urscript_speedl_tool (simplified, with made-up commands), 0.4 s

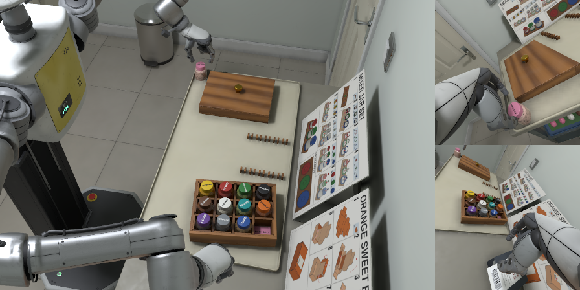R -16 905 393, -1 100 0, 70 1 72, 32, tips 13 17 134, 16 84 135, 7 47 80, -11 44 72. L -59 1007 1295, 6 100 -1, -99 6 11, 35, tips 13 -15 134, 16 -85 135, 6 -47 80, -11 -43 71. Base. Camera 1099, 0 76 65, 100 0 0

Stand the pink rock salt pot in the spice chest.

right: speedl(in_tool([0.000, 0.000, 0.000, 0.00, 0.00, 0.00]), a=5)
right: rq_move(178)
right: set_thumb([0.000, 0.000, 0.000])
right: set_index([0.000, 0.000, 0.000])
right: set_middle([0.000, 0.000, 0.000])
right: set_ring([0.000, 0.000, 0.000])
left: speedl(in_tool([-0.005, 0.013, 0.057, 0.02, -0.02, 0.00]), a=5)
left: rq_move(186)
left: set_thumb([0.002, -0.010, 0.000])
left: set_index([0.000, 0.014, 0.000])
left: set_middle([0.000, 0.000, 0.000])
left: set_ring([0.000, 0.000, 0.000])
set_base([0.000, 0.000, 0.000])
